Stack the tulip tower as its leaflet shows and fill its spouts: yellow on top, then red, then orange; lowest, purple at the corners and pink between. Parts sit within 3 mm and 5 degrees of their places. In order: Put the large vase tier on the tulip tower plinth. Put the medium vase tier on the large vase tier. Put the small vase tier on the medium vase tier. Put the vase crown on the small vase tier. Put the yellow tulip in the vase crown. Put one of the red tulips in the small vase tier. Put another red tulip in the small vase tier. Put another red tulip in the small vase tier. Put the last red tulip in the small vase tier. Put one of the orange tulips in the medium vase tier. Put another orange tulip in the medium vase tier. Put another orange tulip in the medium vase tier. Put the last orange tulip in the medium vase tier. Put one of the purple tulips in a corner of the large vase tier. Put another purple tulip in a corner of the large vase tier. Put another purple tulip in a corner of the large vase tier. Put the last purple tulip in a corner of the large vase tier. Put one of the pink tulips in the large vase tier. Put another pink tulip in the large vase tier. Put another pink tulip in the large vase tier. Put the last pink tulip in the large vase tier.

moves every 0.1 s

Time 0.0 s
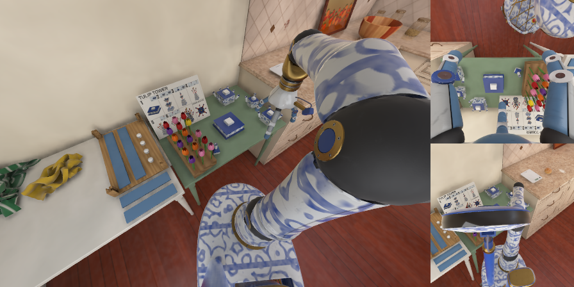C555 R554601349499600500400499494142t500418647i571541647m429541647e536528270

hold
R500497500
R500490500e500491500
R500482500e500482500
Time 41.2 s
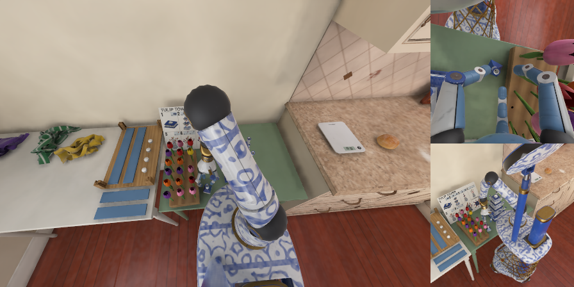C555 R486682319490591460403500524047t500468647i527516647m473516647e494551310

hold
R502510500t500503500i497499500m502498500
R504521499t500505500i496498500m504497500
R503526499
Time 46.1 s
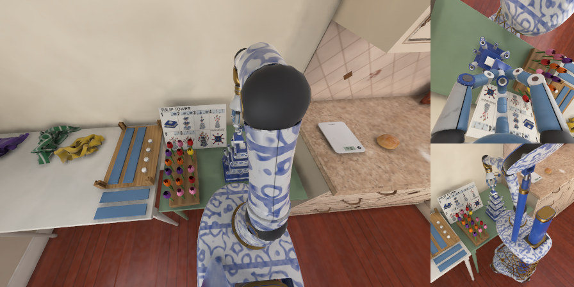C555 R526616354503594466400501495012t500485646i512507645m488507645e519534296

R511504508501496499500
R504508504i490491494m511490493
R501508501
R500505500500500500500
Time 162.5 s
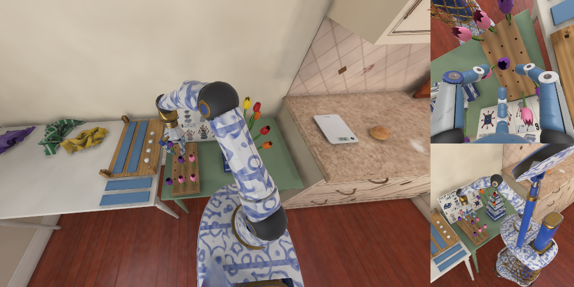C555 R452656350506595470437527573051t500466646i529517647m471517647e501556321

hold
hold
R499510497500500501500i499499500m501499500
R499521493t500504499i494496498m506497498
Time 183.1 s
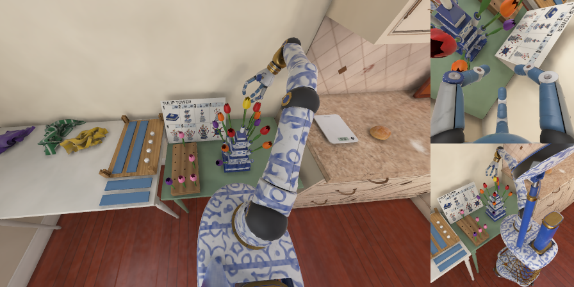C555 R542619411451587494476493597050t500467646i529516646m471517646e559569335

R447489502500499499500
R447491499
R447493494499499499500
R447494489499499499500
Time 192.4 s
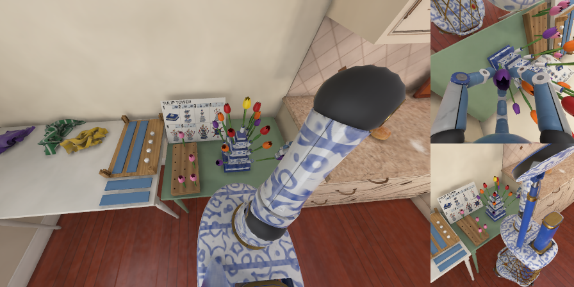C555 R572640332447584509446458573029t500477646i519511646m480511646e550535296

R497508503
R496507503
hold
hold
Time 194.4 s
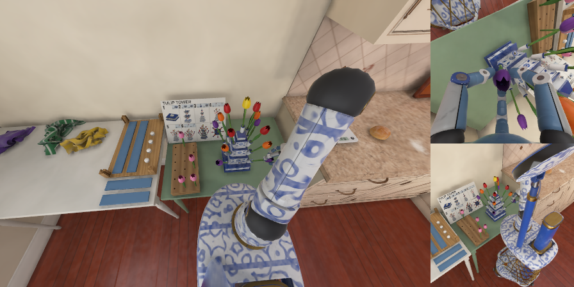C555 R566658338445582513448454572029t500477646i518511645m480511646e555542309

hold
Rt500505498i494497498m508496497
Rt500502499i498499499m502498499
R500500501t500499500i500501500m499500500
Rt500499500i501501500m499500500
R500499500t500498500i501501500m498501500
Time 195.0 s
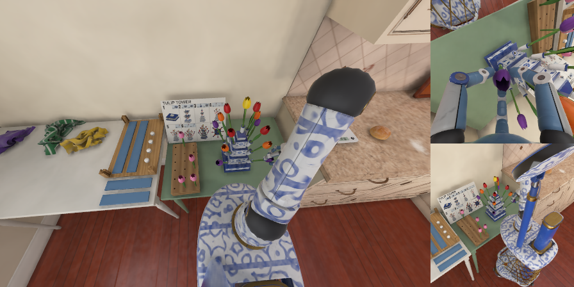C555 R566658339445582513448454572032t500476646i520512646m479511646e556542308

Rt500498500i502501500m498501500
R501497499t500494500i505503500m495503500
R506490498t500493500i507504500m494504500
R511481496i506504501m495504501
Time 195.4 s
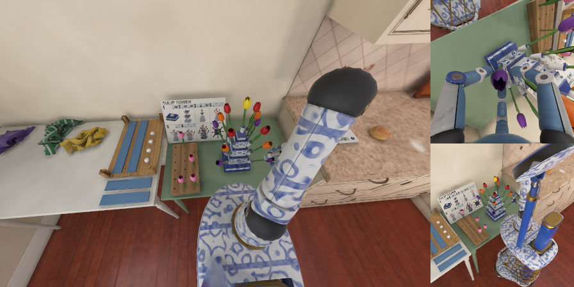C555 R567656338445582513448454572042t500470646i524514646m474514646e555541307

R514472493i504502501
R515464492t500499501
R510455493499499499500
R501449494499499499500t500499500i501501500m499500500
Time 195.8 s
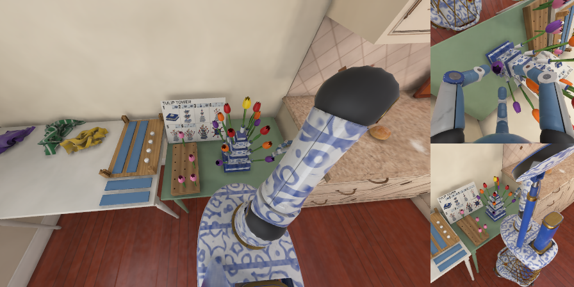C555 R572641335446583512447455572049t500467647i528516646m472516647e552536298

R490447495
R482448497
R476450499
R471452500500499500500
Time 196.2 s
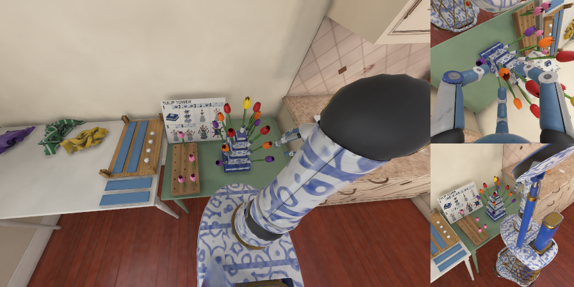C555 R566619334446583512447455572051t500466646i529517646m471516647e543529280

R467455500
R463459501499499500500
R458465503499499500500
R453471504499499499500
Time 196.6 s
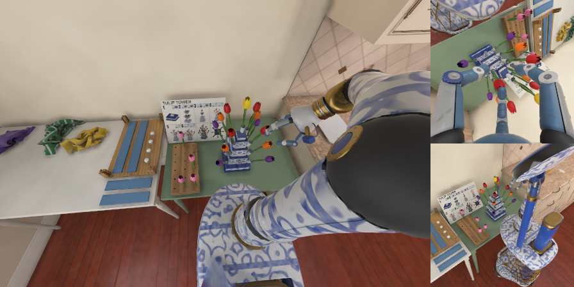C555 R550601334448585511445457572051t500466646i529517646m471516647e536528263

R448481504499498498500
R445491505499498497500
R444501507499498497500
R445509508499497497500
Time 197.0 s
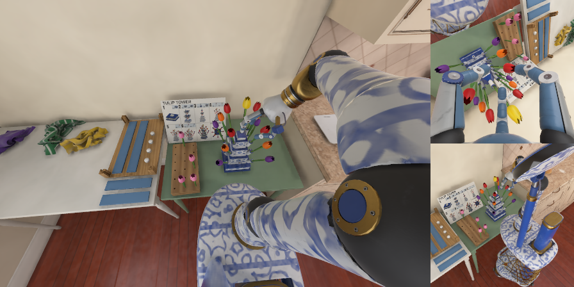C555 R528596336452587508441461571051t500466646i529517646m471516647e534529254

R447517508499497496500
R449523508499498496500
R452528508499498496500
R455533509499498497500
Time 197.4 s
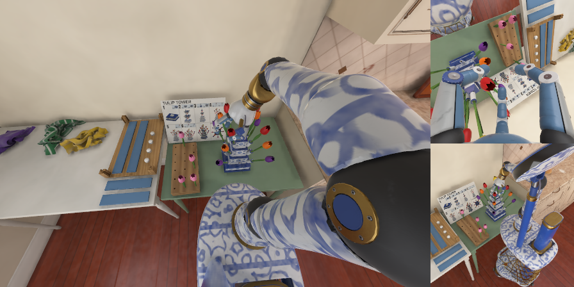C555 R506606340458591504436467570051t500466646i529517646m471516647e534528258

R459538510499498497500
R463541509500498497500
R466544508500498497500
R468546508500498497500
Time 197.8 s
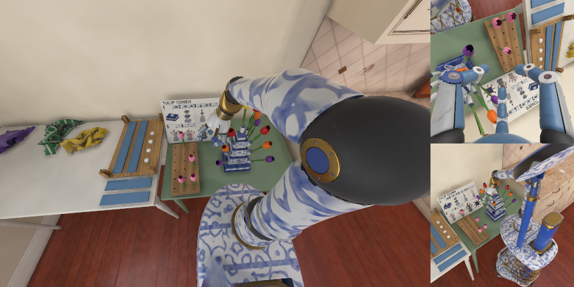C555 R490623344463593501432472568051t500466646i529517646m471516647e532528273

R470547508500498497500
R472548506500498498500
R475549504500499498500
R478548503500499498500
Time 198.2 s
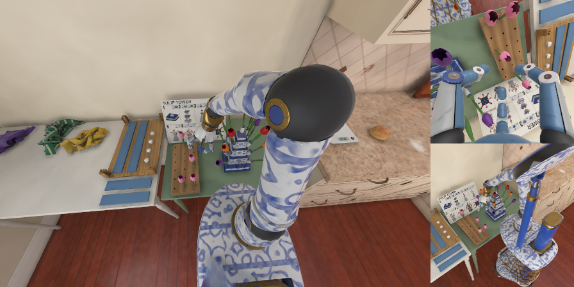C555 R478644347467595499429477567051t500466646i529517646m471516647e527532292

R483539501500499498500
R488527499
R494514499
hold
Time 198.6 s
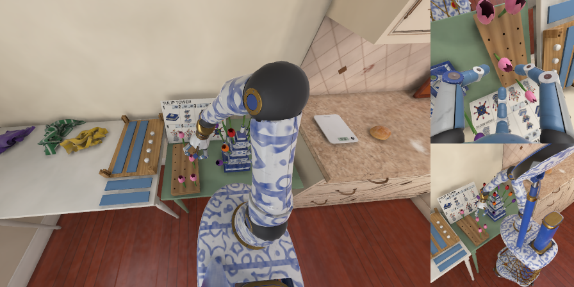C555 R473656347469595498428478566051t500466646i529517646m471516647e522536302

hold
R500500500
hold
hold
R495509502t500501500m501500500
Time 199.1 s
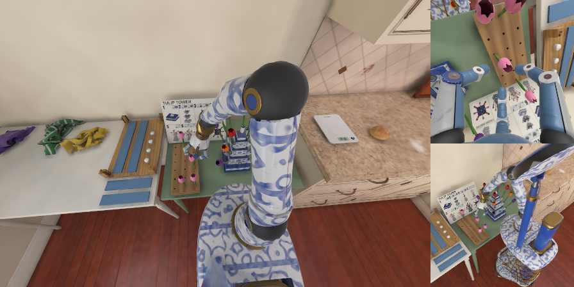C555 R473657347469595498428478566051t500466646i529517646m471516647e522536302

R490519504499500500500t500503500i496497499m505497499
R488525504t500501500i498499500m502499500
R489525501t500501500i498499500m502499500
R492521500t500505499i495497499m506497498
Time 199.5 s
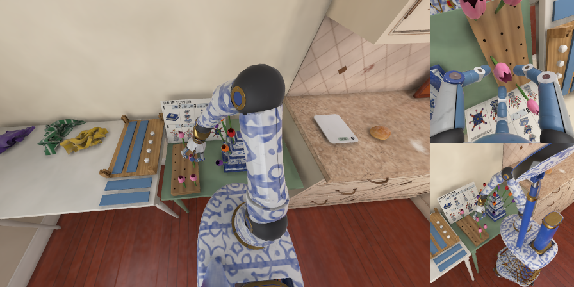C555 R468667348469595497428479566046t500468646i526516646m474515647e518542311

R494517500t500501500i500499500m501499500
R497510500t500503500i496497499m505497499
Rt500499501i502501501m497502501
hold
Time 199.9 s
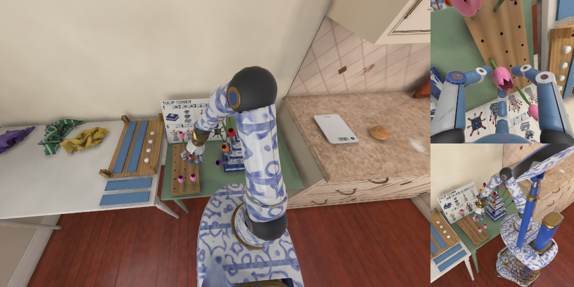C555 R467671348469595497428479566041t500471646i525514646m476514646e517544314

Rm497502501
Rt500503500i498499500m502499500
R500499500t500508500i492496500m508495500
Rt500512500i489494500m510494500
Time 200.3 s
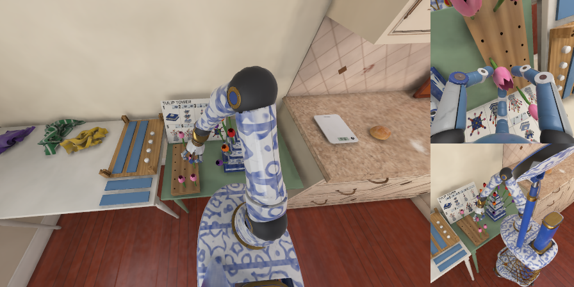C555 R467671348469595498428479566033t500475647i522512647m479512647e517544314

R500498500t500512500i489494500m510494500
Rt500501498i498499498m502499498
R500499500t500504496i493496495m506496495
R500498500t500507495i489493493m511494493
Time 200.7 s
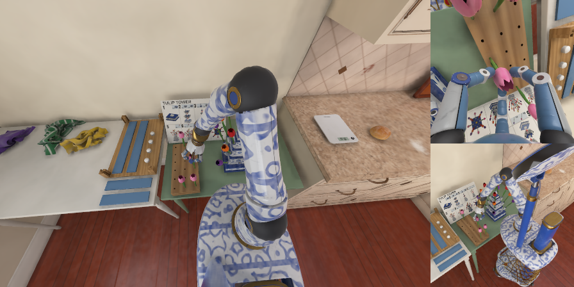C555 R467670348469595498428479566030t500477646i520512646m480511646e517544314

R500490500i490494495m510494495e499494492
R500482500t500508497e500490486
R500474499e503488481
R501470500e505487478
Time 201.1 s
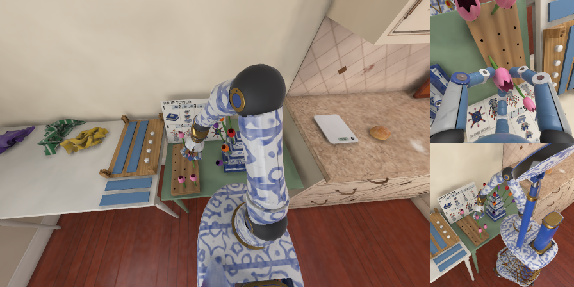C555 R467662348469595498428478566029t500477646i519511646m480511646e517540308

R501474500
R500481500
R500490500
hold
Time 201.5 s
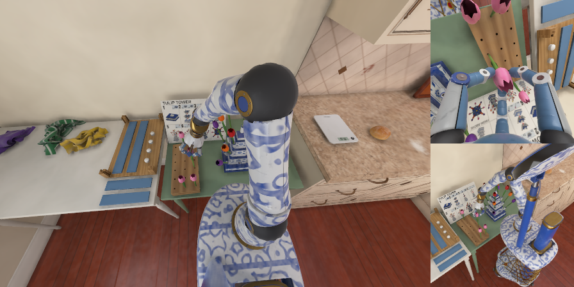C555 R467655348469595498428478566029t500477646i519511646m480511646e519537302

hold
hold
hold
R502495502500500497500
R504489505501500493500
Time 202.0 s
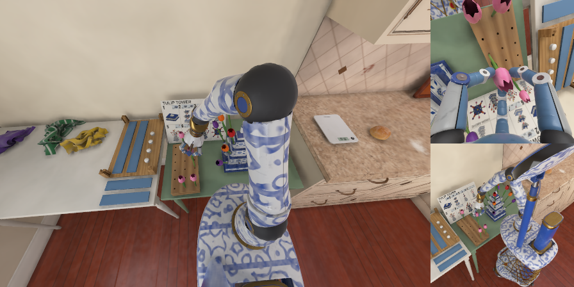C555 R468654349472596498428481566029t500477646i519511646m480511646e518537302

R506481510502500488500
R508474516502500485500
R511471520502500484500
R515473521502500483500
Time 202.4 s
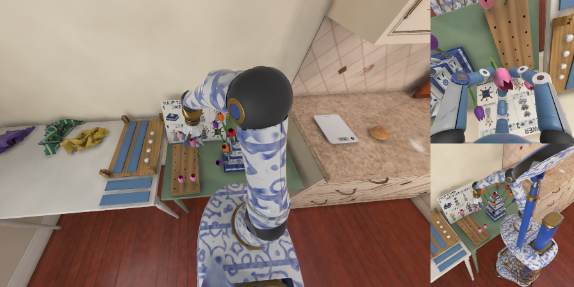C555 R473643356493600500425494566029t500477646i519511646m480511646e515536298

R520479520503499482500
R524487519503499482500
R524494515502500485500
R521499512502500488500
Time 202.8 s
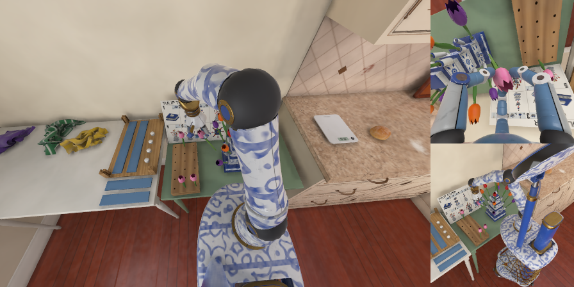C555 R483638363515599503425510565029t500477646i519511646m480511646e512537299

R516503507501500492500
R510506503500500496500
R506508501500500498500
R505508501
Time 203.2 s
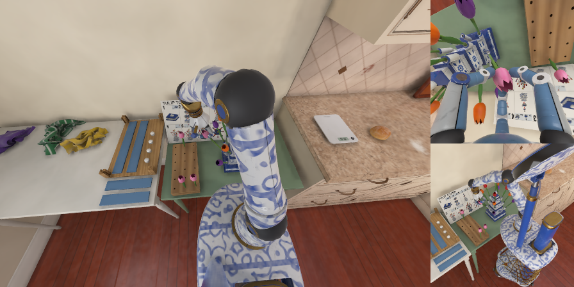C555 R487641364521598503425514565029t500477646i519511646m480511646e510539301

R505507500
R504506500
R502504500
R501501500
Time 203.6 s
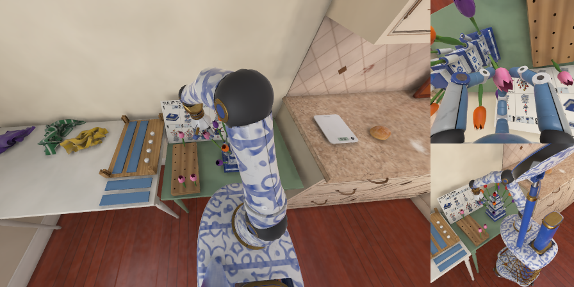C555 R489643364521598504426514565029t500477646i519511646m480511646e510539302

hold
hold
R501503498
R502506497501500499500
R503507499
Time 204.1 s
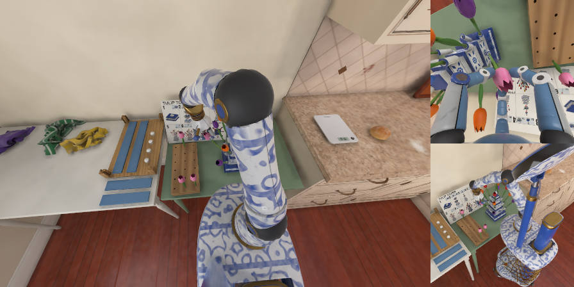C555 R489644364522597504426514565029t500477646i519511646m480511646e510539302

R503507501
R504508502
R504509503
R504511501500500499500
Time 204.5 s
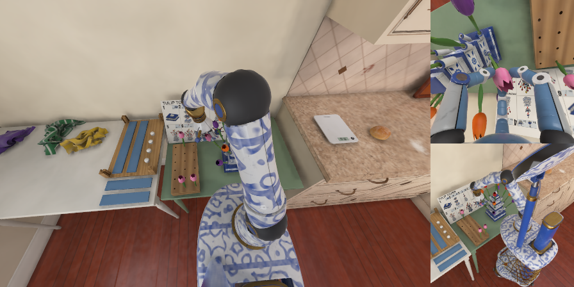C555 R491648365522597504426514565029t500477646i519511646m480511646e510540303

R505515499500500498500
R505518499500500497500
R506519500500500497500
R505516501501500497500i492494496m509493496
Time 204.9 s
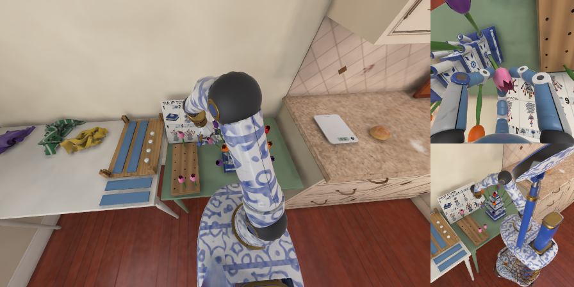C555 R493655364526596504426517565029t500477646i519511646m480511646e507543306

R504512500
hold
R501501500
hold
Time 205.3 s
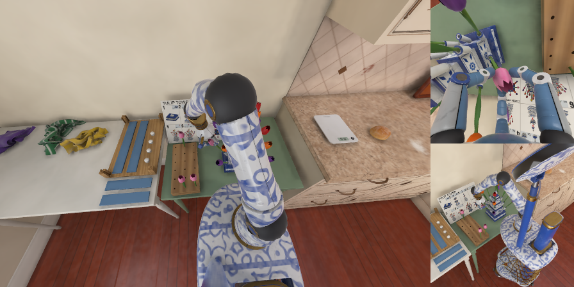C555 R494658365528596505427518566029t500477646i519511646m480511646e506544308

R501501500
Rt500506498i494496498m507495497
Rt500502499i498499499m502498499
R501500500t500499500i501500500m499500500
R500499500t500499500i501500500m499500500
Rt500498500i501501500m498501500
R500499500t500498500i502501500m498501500
R499497500t500494500i505503500m495503500
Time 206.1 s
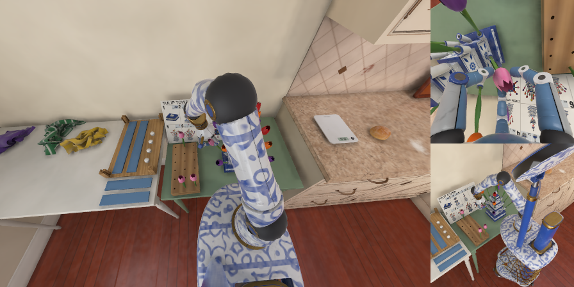C555 R494658365528596505427518566034t500474646i521512646m478512646e506544307

R496489500t500493500i507504500m493504500
R492481499t500494500
R489478499500499499500
R484480500500497498500
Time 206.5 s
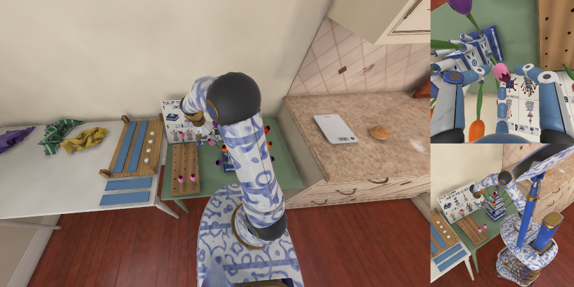C555 R491651364528596505426518565049t500467646i528516646m472516646e506542305

R472489502501493495500i501501500
R460499505502489492500
R451506510503486491500
R448508513504485490500
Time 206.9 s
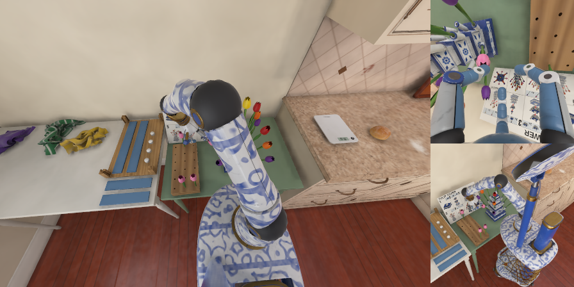C555 R475649367536593512419524554050t500467646i529517646m471516646e497547306

R448509515504485490500
R448509515504485491500
R450510515505485491500
R453511514505485490500
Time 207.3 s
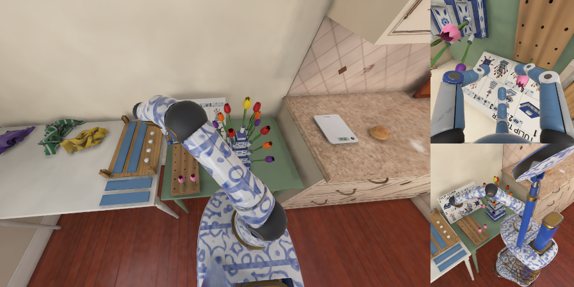C555 R454653374545585526414534537050t500467646i529517646m471516646e480563310

R459512513504485490500
R467512512504486491500
R479512511504489494500
R490512509503492496500
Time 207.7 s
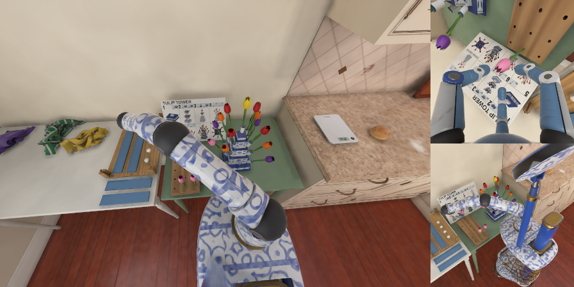C555 R439658379550578538413545522050t500467646i529517646m471516646e470578311

R497507506
hold
hold
hold
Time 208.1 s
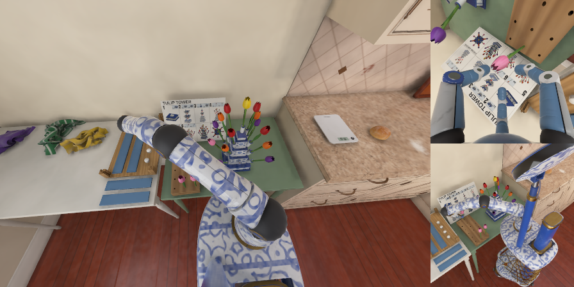C555 R438659381550576541413546520050t500467646i529517646m471516646e468581311

R507508505t500501500
R513516510500500501500t500503499i496497499m504498499
R516520512t500501500i499499500m501500500
R514520511i499499500m501500500
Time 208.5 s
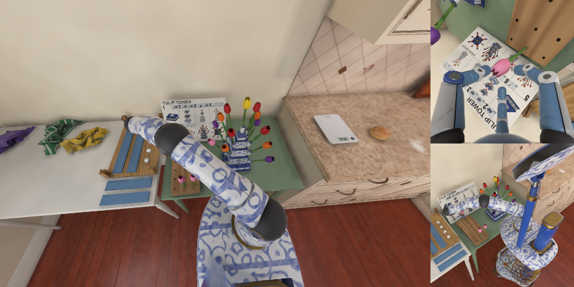C555 R443665384549577541413545520046t500469646i527515646m473515646e470581313

R512518510t500504499i496498499m505498499
R509514508t500499500i500500501m499500500
R506508504t500503499i496498499m503498499
Rt500500501i501500501m499500501
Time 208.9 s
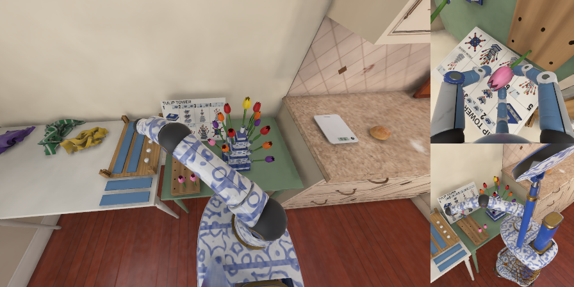C555 R447671387549577541413545520044t500470646i526515646m474515645e470584315

Rt500501500i498499499m502499500
Rt500504499i494497498m506497498
Rt500501501i499499501m501500501
R500499500t500506501i496497501m504498501
